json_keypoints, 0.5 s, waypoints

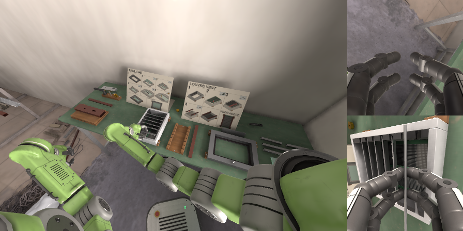R 557 105 100, 48 -37 -79, -70 39 -60, 0, tips 18 -6 146, 18 8 146, -18 8 146, -18 -7 146. L 439 502 129, 30 25 -92, 94 11 34, 13, tips 18 14 147, 18 -14 147, -18 -14 146, -18 15 146. Base. Camera 110 -11 746, 64 -12 -76, -18 -98 0
{"right": {"points": [499.1, 150.2, 195.1, 563.5, 101.5, 105.8, 549.5, 109.2, 93.7], "thumb": [18.4, -6.2, 146.2], "index": [18.4, 8.5, 146.4], "middle": [-18.4, 7.9, 146.1], "ring": [-18.4, -6.8, 146.0]}, "left": {"points": [402.3, 471.8, 239.4, 453.9, 503.5, 134.5, 423.5, 500.1, 123.6], "thumb": [18.5, 14.0, 146.6], "index": [18.4, -14.5, 146.9], "middle": [-18.4, -14.3, 146.4], "ring": [-18.4, 14.7, 146.3]}, "base": [0.0, 0.0, 0.000]}

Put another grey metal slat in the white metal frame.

{"right": {"points": [505.5, 149.0, 194.2, 568.8, 101.3, 103.5, 554.5, 108.9, 91.8], "thumb": [18.4, 6.4, 140.3], "index": [18.4, -10.6, 136.8], "middle": [-18.4, -10.9, 136.7], "ring": [-18.4, 11.3, 136.7]}, "left": {"points": [402.4, 471.8, 239.3, 453.6, 503.7, 134.3, 423.8, 500.3, 123.6], "thumb": [18.4, 14.1, 146.2], "index": [18.4, -14.1, 146.5], "ring": [-18.4, 14.8, 146.2]}, "base": [-0.1, 0.0, 0.000]}
